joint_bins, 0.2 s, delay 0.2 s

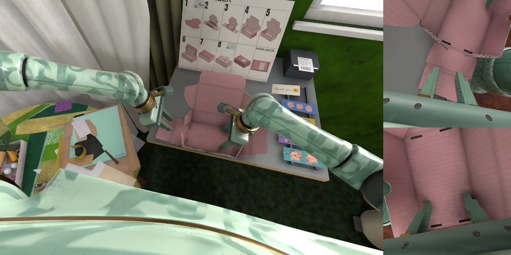R joints 49 26 -70 97 83 -87 -3, 413 -39 817, 0 33 -94, 100 2 1, 60. L joints 80 53 -110 110 90 -44 -11, 410 167 847, 9 -45 -89, -98 -18 -1, 31. Torso joints 355. Base. Camera 123 15 1374, 48 11 -87, 23 -97 0

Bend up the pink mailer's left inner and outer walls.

128 128 128 128 128 128 128 138 136 119 122 127 133 105 137 229 128 128 128 128
